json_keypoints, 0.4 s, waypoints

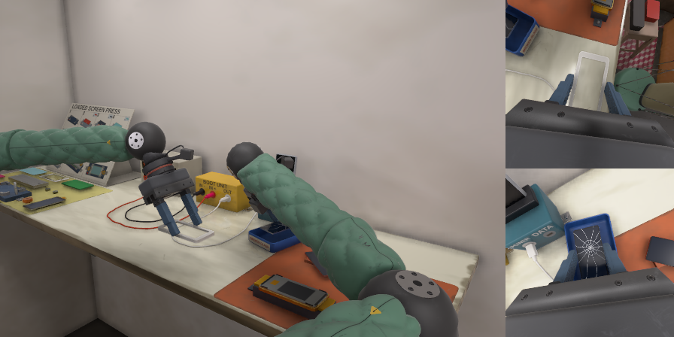R 807 330 911, 57 8 -82, 13 -99 -1, 49. L 550 342 950, 20 -52 -83, -93 -37 0, 58. Camera 234 -439 1297, 51 82 -25, 85 -53 0
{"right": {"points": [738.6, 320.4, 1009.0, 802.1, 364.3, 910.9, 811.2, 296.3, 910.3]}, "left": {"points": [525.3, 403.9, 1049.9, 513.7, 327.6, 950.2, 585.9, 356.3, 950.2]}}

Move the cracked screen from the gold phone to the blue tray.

{"right": {"points": [742.0, 320.4, 984.2, 804.7, 358.3, 884.8, 812.0, 300.0, 884.5]}, "left": {"points": [524.9, 404.3, 1049.7, 517.8, 330.0, 949.8, 581.0, 355.1, 949.8]}}
